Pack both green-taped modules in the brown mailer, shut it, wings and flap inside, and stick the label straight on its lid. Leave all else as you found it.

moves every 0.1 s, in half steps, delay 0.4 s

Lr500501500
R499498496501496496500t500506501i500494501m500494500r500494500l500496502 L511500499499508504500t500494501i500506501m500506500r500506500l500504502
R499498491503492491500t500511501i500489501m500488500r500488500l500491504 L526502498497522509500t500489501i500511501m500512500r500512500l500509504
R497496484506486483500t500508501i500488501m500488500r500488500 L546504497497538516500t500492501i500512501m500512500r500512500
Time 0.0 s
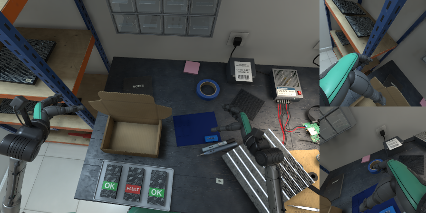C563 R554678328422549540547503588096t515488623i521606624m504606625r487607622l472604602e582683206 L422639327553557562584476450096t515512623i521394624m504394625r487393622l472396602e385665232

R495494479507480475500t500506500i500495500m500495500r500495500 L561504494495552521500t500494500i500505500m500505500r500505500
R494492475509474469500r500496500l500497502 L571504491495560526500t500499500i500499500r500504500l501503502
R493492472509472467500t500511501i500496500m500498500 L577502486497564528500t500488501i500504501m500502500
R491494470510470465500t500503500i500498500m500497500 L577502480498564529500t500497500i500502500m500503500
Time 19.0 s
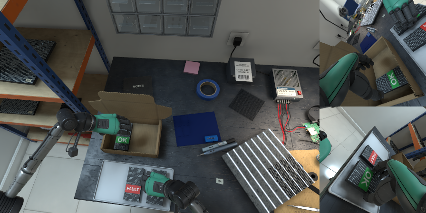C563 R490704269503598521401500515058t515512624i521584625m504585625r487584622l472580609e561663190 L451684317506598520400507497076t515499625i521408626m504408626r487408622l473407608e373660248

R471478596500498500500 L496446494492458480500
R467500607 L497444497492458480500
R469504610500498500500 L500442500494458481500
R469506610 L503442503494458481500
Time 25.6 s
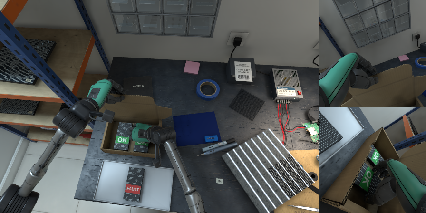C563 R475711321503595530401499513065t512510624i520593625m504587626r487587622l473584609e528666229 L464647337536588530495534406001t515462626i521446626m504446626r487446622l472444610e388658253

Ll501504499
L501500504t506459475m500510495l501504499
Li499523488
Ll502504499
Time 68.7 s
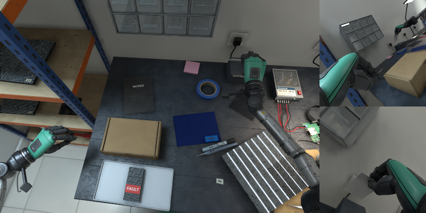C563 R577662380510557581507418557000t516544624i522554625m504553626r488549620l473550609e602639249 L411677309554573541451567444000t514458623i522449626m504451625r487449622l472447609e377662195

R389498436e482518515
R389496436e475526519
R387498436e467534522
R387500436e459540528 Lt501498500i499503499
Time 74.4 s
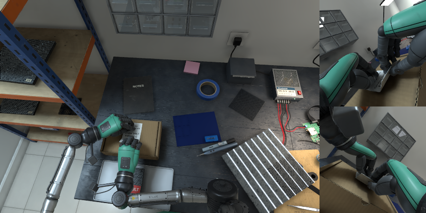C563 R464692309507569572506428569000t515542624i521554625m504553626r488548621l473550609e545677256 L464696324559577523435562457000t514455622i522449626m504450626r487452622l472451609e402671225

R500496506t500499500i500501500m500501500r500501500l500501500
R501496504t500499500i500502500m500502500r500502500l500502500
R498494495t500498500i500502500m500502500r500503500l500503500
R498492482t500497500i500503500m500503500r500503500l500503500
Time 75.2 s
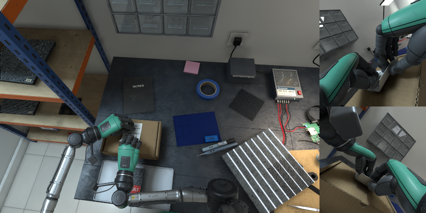C563 R464691309507569572506428569000t515540624i521556625m504555626r488550621l473552609e544677256 L464696325559578523434562457000t514455623i522449626m504450626r487452622l472451609e402671225

R553448476l501506500e543528454 L499494497
R592450498499498502500e586510470 L498478493
R616462525501494504500r500501500e622484489 L497472472t502497499i499505498m500501499r500497500l500496500
R624476547501492504500e642460498 L497478453t502495499m500501499
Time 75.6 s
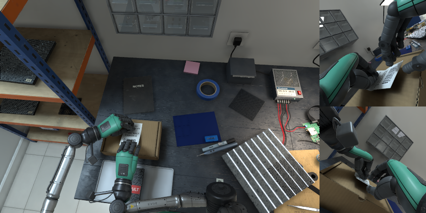C563 R463687301507569572505428569020t515529624i521565625m504565626r488561621l471563609e544681251 L464696325559578523434562457000t514455623i522449626m504450626r488452622l472451609e402671225

R624486558500492506500e648442494 L495502454t502494498i499504498r500497500l500497500
R621490561500492506500e644424486 L496518473t502493498i499504498
R620490563500490506500e638406480 L498530489
R620490564500490506500e629390475 L501528498t502492498
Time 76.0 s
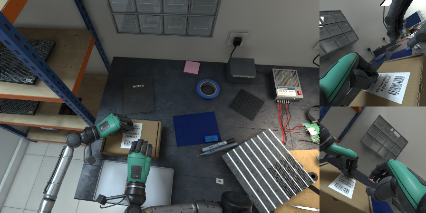C563 R481678302503570571505429570022t515528624i521566625m504566626r487566622l473567609e566679247 L464692321558578522434561457000t514457623i522450625m504451625r488452621l472449609e397671220

R613492558500490506500e609384472 L500520500t502495499i499503499
R603492552500492506500e584388470 L501510498t501501501i499500500m500500499
R579494542501494504500e557410475 L501492498t501503500i500501499m500501499
R553496531499496504500 L500476494t502493496i500507497m501504498r500501500
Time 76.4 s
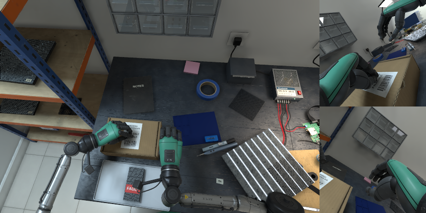C563 R506676314495570571503429570022t515528624i521566625m504566626r488566622l473567609e594661243 L463696316559578522434562457000t514457623i521451625m504450625r488450621l472447609e396672217

R526498515 L497470472
R509498503500500500500 L494478449t501497498i500501499m500502499r500499500e463492460
L494502451t501500500i500498500m500501500r500499500
L497520472
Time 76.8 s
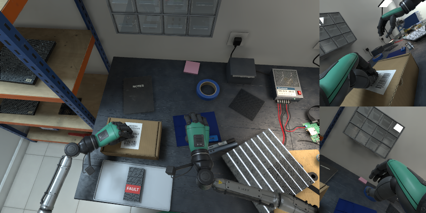C563 R524674323488570570502429571022t515528624i521566625m504566626r487566622l473567609e607642238 L463695315559578522434562457000t513457624i521450626m504449625r488450621l472447609e396672217

L499532489
L501530498t501498499
L500518500
Lt502486493i500506497m500505497r500501499
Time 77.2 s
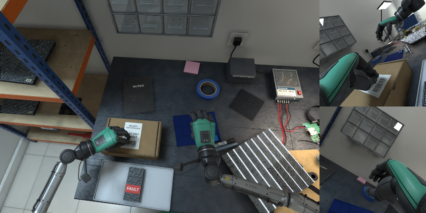C563 R526674324488570570502429571022t515528624i521566625m504566626r488566622l473567609e608641237 L462693307558578522434562456000t513459623i522452625m504450625r488450621l472447609e390672210

L502510501t503479489i499511494m501508496r500503499
Lt503481491i498512494m501509496r500502499l500504500
Lt503487495i497507496m501508497r500501500
Rt500494500i500506500m500506499r500506500l500506500 L501496498t502492497i497503499m500505498r500497501l499501500
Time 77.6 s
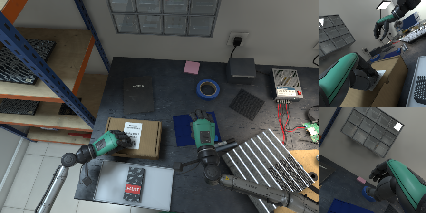C563 R527674324488570570502429571022t515528624i521566625m504566626r487566622l473567609e608641238 L462697307559578522435562457000t513456622i522450625m504449626r488450621l472447609e392673209

Rt500491500i500509500m500509499r500509500l500510500 L499474497t501507501i498492502m499493500r499487502l497490501
L480450497500498500500t501523503i500479502m500483500r500482501l499480501
Rm500504500 L446438492503492499500t501528503i499474501m500479501r500480501l500479500
L412442486504488495500m500486500r501488500l501485499
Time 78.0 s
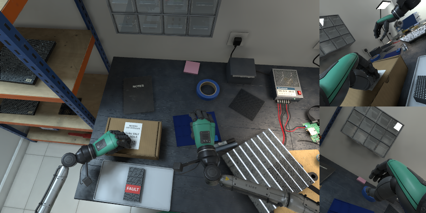C563 R526674324488570570502429571023t515528624i521566625m504566626r487566622l473567609e608641238 L462697307559578523435562457000t514452621i524454623m504449626r488452620l472450609e391673209

L387454484504484493500t501511501i498489499m500491499r500490500l501491499e456474445
L377464483506482494500i499496500m500496499l501494499e459474441
L374466484506482494500e465476441
L381468484504482493500e475480449
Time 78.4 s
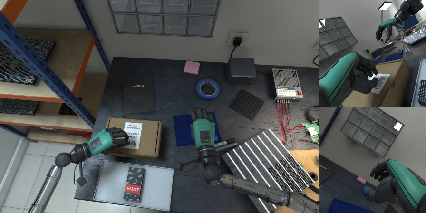C563 R527674324488570570502429571040t515520624i521574625m504574625r487574622l473577609e608641238 L455687306558577525436563455027t514474624i523433626m504432626r488432622l471431610e385669204

L386470486504484493500e481482457
L405476488504486495500e486486466
L430484493503490497500e491490478
L459490496501494496500e496494488
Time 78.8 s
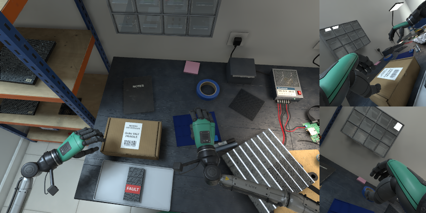C563 R526674324488570570502429571040t515519624i521574625m504574625r487574622l473577609e608641238 L430679303558573535445567450040t515481624i521425626m504426625r488425622l472423609e378664193

L482496498
hold
hold
hold
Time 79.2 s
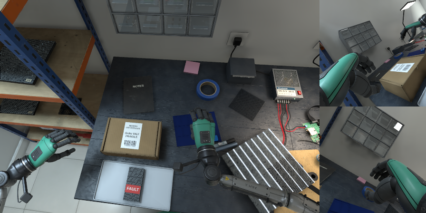C563 R526674324488570570502429571040t515519624i521574625m504574625r487574622l473577609e608641238 L413675302557570543452570447040t515481624i521425626m504426625r487425622l472423609e376662188

hold
hold
L501500503
hold
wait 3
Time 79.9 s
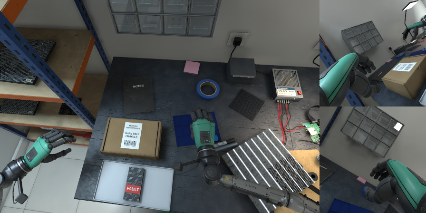C563 R526674324488570570502429571040t515519624i521574625m504574625r487574622l473577609e608641238 L412675302557570543453571447040t515481624i521425626m504426625r487425622l472423609e376662188

hold
hold
hold
hold
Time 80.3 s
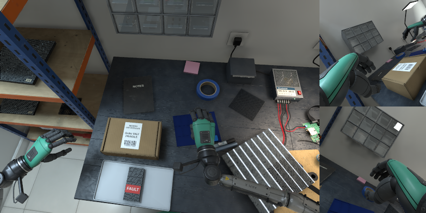C563 R526674324488570570502429571040t515519624i521574625m504574625r487574622l473577609e608641238 L412675302557570543453571447040t515481624i521425626m504426625r487425622l472423609e376662188

hold
hold
hold
hold
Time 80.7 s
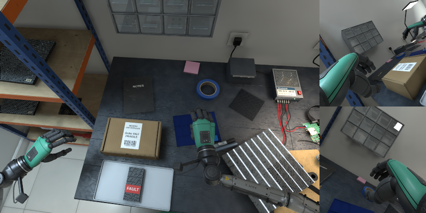C563 R526674324488570570502429571040t515519624i521574625m504574625r487574622l473577609e608641238 L412675302557570543453571447040t515481624i521425626m504426625r487425622l472423609e376662188

done
